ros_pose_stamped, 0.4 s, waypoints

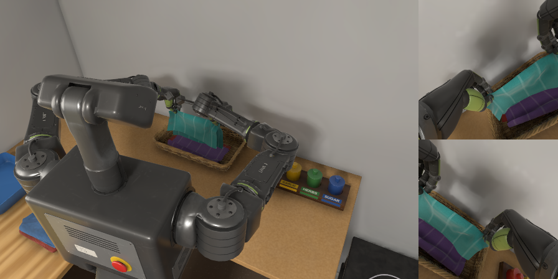R 619 3 181, 15 2 -99, 99 -7 15, 0, tips 16 44 122, 21 56 125, 4 54 125, -13 51 122, -28 53 109. L 644 190 179, 13 -7 -99, -97 20 -14, 0, tips 16 -44 122, 21 -58 124, 4 -53 124, -13 -53 122, -28 -54 109. Base. Camera -302 -354 971, 69 29 -66, 35 -93 -5
right_pose: {position: {x: 0.6188, y: 0.0035, z: 0.1813}, orientation: {x: 0.727, y: 0.682, z: 0.064, w: 0.044}}
right_gripper: {position: 0.0000}
right_thumb: {thumb_x: 0.0164, thumb_y: 0.0444, thumb_z: 0.1225}
right_index: {index_x: 0.0206, index_y: 0.0557, index_z: 0.1252}
right_middle: {middle_x: 0.0043, middle_y: 0.0544, middle_z: 0.1246}
right_ring: {ring_x: -0.0126, ring_y: 0.0508, ring_z: 0.1217}
right_little: {little_x: -0.0276, little_y: 0.0527, little_z: 0.1094}
left_pose: {position: {x: 0.6443, y: 0.1900, z: 0.1794}, orientation: {x: -0.628, y: 0.775, z: -0.068, w: 0.027}}
left_gripper: {position: 0.0000}
left_thumb: {thumb_x: 0.0162, thumb_y: -0.0442, thumb_z: 0.1223}
left_index: {index_x: 0.0210, index_y: -0.0580, index_z: 0.1245}
left_middle: {middle_x: 0.0041, middle_y: -0.0529, middle_z: 0.1238}
left_ring: {ring_x: -0.0127, ring_y: -0.0527, ring_z: 0.1221}
left_little: {little_x: -0.0278, little_y: -0.0540, little_z: 0.1088}
base: {forward: 0.0000, left: 0.0000, turn_left: 0.000}

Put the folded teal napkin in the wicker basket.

right_pose: {position: {x: 0.5898, y: 0.0075, z: 0.1656}, orientation: {x: 0.730, y: 0.682, z: 0.043, w: 0.012}}
right_thumb: {thumb_x: 0.0174, thumb_y: 0.0612, thumb_z: 0.1146}
right_index: {index_x: 0.0200, index_y: 0.0437, index_z: 0.1203}
right_middle: {middle_x: 0.0040, middle_y: 0.0506, middle_z: 0.1225}
right_little: {little_x: -0.0275, little_y: 0.0526, little_z: 0.1094}
left_pose: {position: {x: 0.6151, y: 0.1941, z: 0.1637}, orientation: {x: -0.629, y: 0.776, z: -0.041, w: 0.000}}
left_gripper: {position: 0.0005}
left_thumb: {thumb_x: 0.0171, thumb_y: -0.0595, thumb_z: 0.1151}
left_index: {index_x: 0.0200, index_y: -0.0487, index_z: 0.1210}
left_middle: {middle_x: 0.0047, middle_y: -0.0507, middle_z: 0.1229}
left_ring: {ring_x: -0.0127, ring_y: -0.0526, ring_z: 0.1221}
left_little: {little_x: -0.0277, little_y: -0.0540, little_z: 0.1088}
